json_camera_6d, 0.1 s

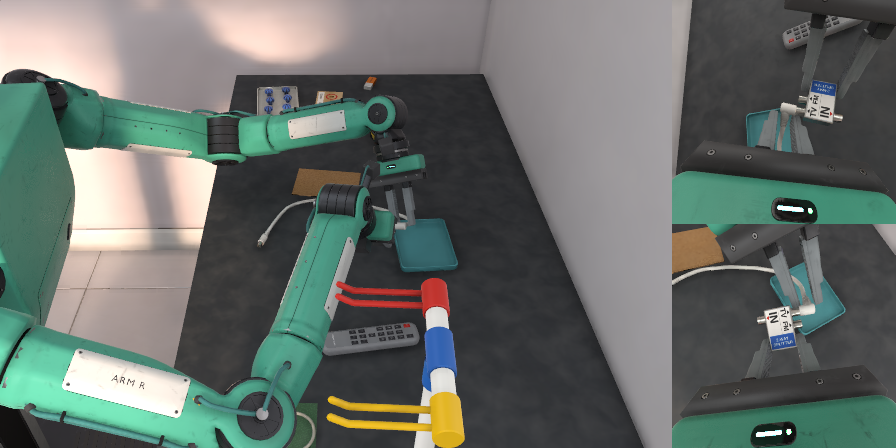R 76 30 1208, 31 28 91, 94 6 -34, 34. L 132 -7 1240, 17 98 5, -92 14 37, 18. Camera 1651, 1 -77 -64
{"right": {"position": [0.076, 0.030, 1.208], "rotation": [0.149, -0.958, 0.245, 0.939, 0.060, -0.338], "gripper": 0.034}, "left": {"position": [0.132, -0.007, 1.240], "rotation": [-0.354, 0.106, -0.929, -0.919, 0.145, 0.367], "gripper": 0.018}}

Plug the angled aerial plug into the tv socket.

{"right": {"position": [0.077, 0.031, 1.209], "rotation": [0.150, -0.958, 0.246, 0.939, 0.060, -0.338], "gripper": 0.000}, "left": {"position": [0.129, -0.023, 1.240], "rotation": [-0.354, 0.104, -0.929, -0.919, 0.145, 0.367], "gripper": 0.019}}
